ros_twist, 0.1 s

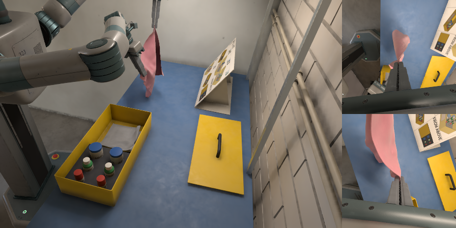R 550 125 219, 39 14 -91, 76 -60 24, 2. L 584 287 389, -5 -25 -97, 99 8 -7, 2. Base. Camera 684 -831 765, 1 78 -63, 100 4 6

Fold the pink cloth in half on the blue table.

right_twist: {linear: {x: -0.043, y: -0.047, z: 0.099}, angular: {x: -0.44, y: 0.41, z: 0.24}}
right_gripper: {position: 0.000}
left_twist: {linear: {x: -0.022, y: 0.050, z: -0.034}, angular: {x: -0.30, y: 0.00, z: -0.25}}
left_gripper: {position: 0.005}
cmd_vel: {linear: {x: 0.000, y: 0.000}, angular: {z: 0.00}}
